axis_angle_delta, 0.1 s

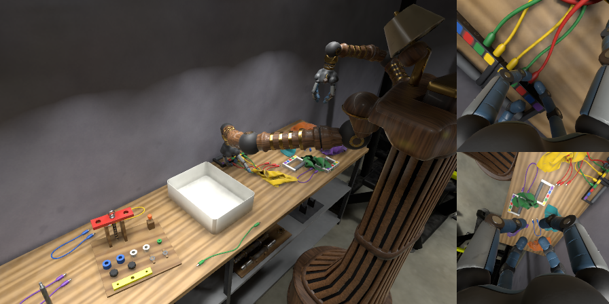R 536 -124 487, 0 0 -100, 98 -20 0, 44, tips 0 -32 178, 31 0 179, 0 31 178, -32 0 179. L 804 288 25, 4 -26 -96, -99 -14 -1, 162, tips 0 147 155, 16 0 178, 0 -34 132, -17 0 179. Base. Camera -480 1331 1170, 66 -52 -54, -59 -81 5

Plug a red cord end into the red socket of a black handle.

right position: 0.0 0.0 0.0; gripper: 4.4; thumb: 0.0 0.0 0.0; index: 0.0 0.0 0.0; middle: 0.0 0.0 0.0; ring: 0.0 0.0 0.0
left position: -0.5 0.0 0.0; thumb: 0.0 0.1 -0.1; index: 0.2 0.0 0.0; middle: 0.0 0.0 0.1; ring: 0.0 0.0 0.0
base: 0.0 0.0 0.0
